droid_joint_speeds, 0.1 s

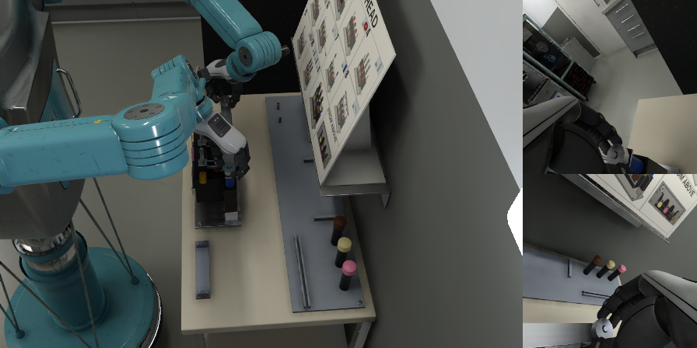R joints 111 13 -114 109 70 -92 135, 467 -80 179, -1 0 -100, 78 -62 0, 22, tips 14 28 124, 25 64 126, 6 65 126. L joints 100 8 -107 66 110 -112 -165, 469 124 178, -1 0 -100, 74 -68 0, 22, tips 16 -27 124, 24 -63 126, 6 -64 125. Torso joints 323. Base. Camera 447 -846 1075, 7 64 -77, 100 -9 2

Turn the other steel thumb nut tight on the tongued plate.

[0.16, 0.56, -0.20, 0.69, -0.83, 0.85, -1.20, 0.75, 0.000, 0.000, 0.000, 0.004, 0.024, -0.005, 0.000, 0.016, -0.003, -0.20, 0.13, 0.26, -0.51, 0.55, 0.06, 1.24, 0.75, 0.002, 0.012, 0.000, 0.000, 0.000, 0.000, 0.000, 0.000, 0.000, 0.003, 0.000, 0.000, 0.00]
